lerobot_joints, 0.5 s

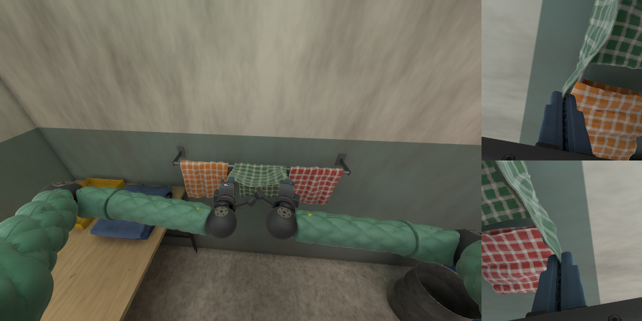R joints 59 40 -86 136 -22 -105 -6, 659 -97 368, 97 -18 -14, 14 1 99, 2. L joints 63 46 -92 139 -21 -96 1, 647 120 363, 99 6 -13, -13 -1 -99, 2. Torso joints 846. Base. Head 8 35. Camera 150 13 821, 81 11 -58, 14 -99 0
{"right_j1.pos": 58.7, "right_j2.pos": 39.6, "right_j3.pos": -85.9, "right_j4.pos": 135.8, "right_j5.pos": -21.9, "right_j6.pos": -104.9, "right_j7.pos": -5.7, "right_grip.pos": 2, "left_j1.pos": 63.3, "left_j2.pos": 46.3, "left_j3.pos": -92.5, "left_j4.pos": 139.1, "left_j5.pos": -21.4, "left_j6.pos": -96.4, "left_j7.pos": 1.0, "left_grip.pos": 2, "t1.pos": 845.6, "forward.pos": 0.0, "left.pos": 0.0, "turn_left.pos": 0.0, "pan.pos": 7.9, "tilt.pos": 35.0}

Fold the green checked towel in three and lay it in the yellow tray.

{"right_j1.pos": 65.8, "right_j2.pos": 37.6, "right_j3.pos": -74.1, "right_j4.pos": 138.0, "right_j5.pos": 1.0, "right_j6.pos": -110.6, "right_j7.pos": -13.5, "right_grip.pos": 0, "left_j1.pos": 72.0, "left_j2.pos": 46.0, "left_j3.pos": -80.4, "left_j4.pos": 142.1, "left_j5.pos": 6.9, "left_j6.pos": -99.5, "left_j7.pos": -5.2, "left_grip.pos": 0, "t1.pos": 845.8, "forward.pos": 0.0, "left.pos": -0.1, "turn_left.pos": 0.0, "pan.pos": 7.8, "tilt.pos": 35.0}
